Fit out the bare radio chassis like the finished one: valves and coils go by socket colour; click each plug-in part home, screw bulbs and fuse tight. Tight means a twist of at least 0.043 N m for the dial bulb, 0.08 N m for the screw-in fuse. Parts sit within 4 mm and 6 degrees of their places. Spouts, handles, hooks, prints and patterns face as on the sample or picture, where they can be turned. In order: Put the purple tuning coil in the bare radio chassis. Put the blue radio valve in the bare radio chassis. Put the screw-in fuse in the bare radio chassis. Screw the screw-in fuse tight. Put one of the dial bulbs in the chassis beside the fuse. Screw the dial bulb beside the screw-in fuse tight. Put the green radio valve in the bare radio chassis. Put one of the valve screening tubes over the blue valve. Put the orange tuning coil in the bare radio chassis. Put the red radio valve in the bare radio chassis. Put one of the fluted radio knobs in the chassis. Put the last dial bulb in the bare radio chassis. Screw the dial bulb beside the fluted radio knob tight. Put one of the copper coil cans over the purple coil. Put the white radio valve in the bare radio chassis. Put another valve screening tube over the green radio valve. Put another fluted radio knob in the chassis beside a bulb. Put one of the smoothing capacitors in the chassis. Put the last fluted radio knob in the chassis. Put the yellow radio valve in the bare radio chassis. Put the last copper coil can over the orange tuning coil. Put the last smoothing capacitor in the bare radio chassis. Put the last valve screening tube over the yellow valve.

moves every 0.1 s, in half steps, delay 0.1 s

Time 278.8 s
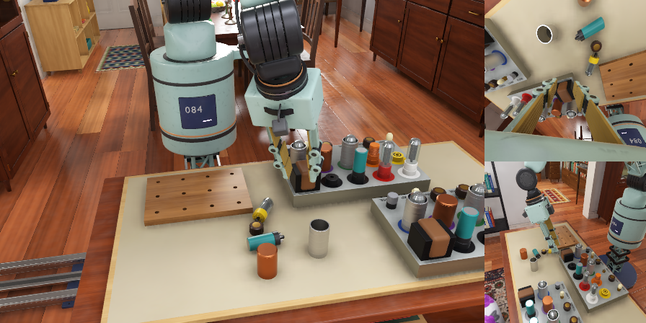C531 R527622438518594529407507535046e490453487

R416530457471478518500
R421540460471478518500
R436552467472480516500
R459556478476484513500
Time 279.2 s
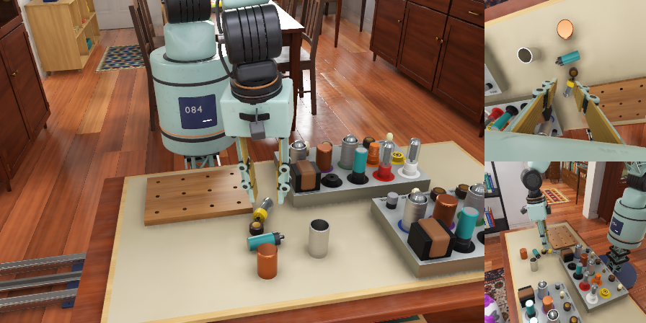C531 R509630429506599511402504519046e486451488

R478552489482488510500
R492542498489494507500
R497524501
R500510500496498502500
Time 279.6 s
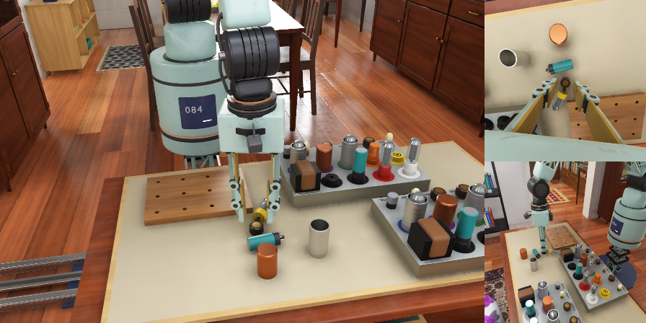C531 R505639427501600501401501511046e487454486

hold
hold
hold
hold
R500518500
